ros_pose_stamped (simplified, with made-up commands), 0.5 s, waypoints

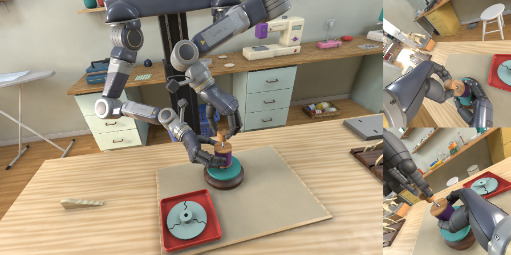R 531 26 104, 38 86 -34, 92 -40 0, 46, tips 17 16 124, 25 77 125, 7 77 125, -10 43 56, -22 41 51. L 532 30 192, 0 0 -100, -69 -73 0, 25, tips 15 -26 124, 24 -65 125, 6 -66 125, -10 -42 56, -22 -42 51. Base. Camera 979 -119 542, -82 11 -57, 20 97 -11
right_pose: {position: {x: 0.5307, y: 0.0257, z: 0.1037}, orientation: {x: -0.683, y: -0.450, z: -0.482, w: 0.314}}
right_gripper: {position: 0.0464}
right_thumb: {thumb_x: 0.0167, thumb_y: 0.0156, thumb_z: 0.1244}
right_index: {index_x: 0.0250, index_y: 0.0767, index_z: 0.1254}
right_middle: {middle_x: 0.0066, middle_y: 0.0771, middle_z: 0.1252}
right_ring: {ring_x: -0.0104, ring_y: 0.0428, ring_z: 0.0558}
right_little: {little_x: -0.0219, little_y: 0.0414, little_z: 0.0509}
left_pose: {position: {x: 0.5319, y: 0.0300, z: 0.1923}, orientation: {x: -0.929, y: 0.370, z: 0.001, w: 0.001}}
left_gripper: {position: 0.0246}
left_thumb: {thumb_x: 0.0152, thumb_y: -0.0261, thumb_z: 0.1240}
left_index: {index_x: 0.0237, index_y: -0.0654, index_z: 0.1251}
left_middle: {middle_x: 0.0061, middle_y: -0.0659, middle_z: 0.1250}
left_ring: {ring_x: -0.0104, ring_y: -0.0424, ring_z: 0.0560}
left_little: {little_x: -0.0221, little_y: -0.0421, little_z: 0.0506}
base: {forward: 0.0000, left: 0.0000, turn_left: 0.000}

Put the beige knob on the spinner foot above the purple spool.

right_pose: {position: {x: 0.5309, y: 0.0251, z: 0.1008}, orientation: {x: -0.685, y: -0.449, z: -0.479, w: 0.314}}
right_gripper: {position: 0.0308}
right_thumb: {thumb_x: 0.0147, thumb_y: 0.0455, thumb_z: 0.1164}
right_index: {index_x: 0.0231, index_y: 0.0620, index_z: 0.1225}
right_middle: {middle_x: 0.0056, middle_y: 0.0626, middle_z: 0.1212}
right_ring: {ring_x: -0.0106, ring_y: 0.0431, ring_z: 0.0554}
right_little: {little_x: -0.0215, little_y: 0.0414, little_z: 0.0509}
left_pose: {position: {x: 0.5324, y: 0.0286, z: 0.1888}, orientation: {x: -0.929, y: 0.370, z: 0.001, w: 0.001}}
left_gripper: {position: 0.0101}
left_thumb: {thumb_x: 0.0181, thumb_y: -0.0524, thumb_z: 0.1144}
left_index: {index_x: 0.0217, index_y: -0.0521, index_z: 0.1211}
left_middle: {middle_x: 0.0053, middle_y: -0.0524, middle_z: 0.1198}
left_ring: {ring_x: -0.0107, ring_y: -0.0426, ring_z: 0.0558}
left_little: {little_x: -0.0214, little_y: -0.0413, little_z: 0.0513}
base: {forward: -0.0001, left: 0.0000, turn_left: 0.000}
